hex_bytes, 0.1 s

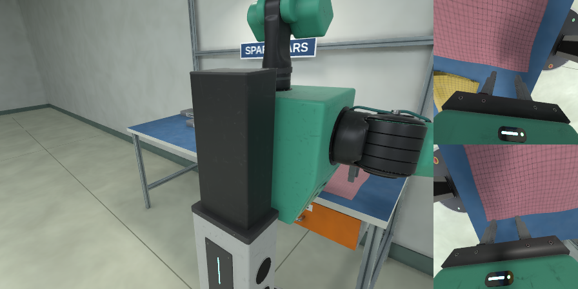R 500 465 802, 0 100 -1, 69 1 73, 42. L 332 467 957, -1 100 -1, -68 -1 -73, 42. Base. Camera 1332, -2 36 93, 100 5 0

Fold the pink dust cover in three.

8557B88348097FF7E89E889B8568307F77FC7E99ED800800800
